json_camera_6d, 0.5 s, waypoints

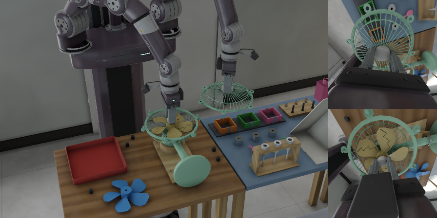R 25 32 1550, 2 83 56, 24 54 -80, 26. L 243 -85 1580, 2 82 57, -20 56 -80, 42. Base. Camera 1792, -3 -83 -56
{"right": {"position": [0.025, 0.032, 1.550], "rotation": [0.970, -0.157, 0.188, 0.244, 0.542, -0.804], "gripper": 0.026}, "left": {"position": [0.243, -0.085, 1.580], "rotation": [0.979, 0.099, -0.180, -0.205, 0.558, -0.804], "gripper": 0.042}, "base": [0.000, 0.000, 0.000]}

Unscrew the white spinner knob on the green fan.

{"right": {"position": [0.027, 0.033, 1.548], "rotation": [0.157, -0.559, 0.814, 0.987, 0.070, -0.143], "gripper": 0.000}, "left": {"position": [0.244, -0.085, 1.580], "rotation": [0.979, 0.100, -0.180, -0.205, 0.558, -0.804], "gripper": 0.032}, "base": [0.000, 0.000, 0.000]}
